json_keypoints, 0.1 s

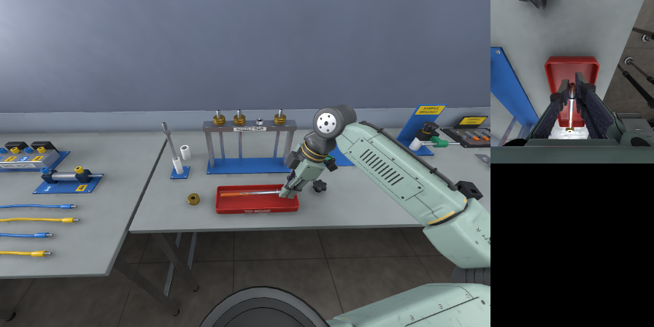R 618 -21 52, -8 26 -96, -97 -26 0, 10. Camera 236 19 511, 70 16 -69, 23 -97 0
{"arm": {"points": [627.2, -53.1, 167.3, 632.8, -17.4, 51.9, 603.5, -25.4, 52.0]}}

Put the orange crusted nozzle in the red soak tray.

{"arm": {"points": [627.3, -54.3, 154.3, 628.1, -19.7, 38.9, 608.7, -25.0, 39.0]}}
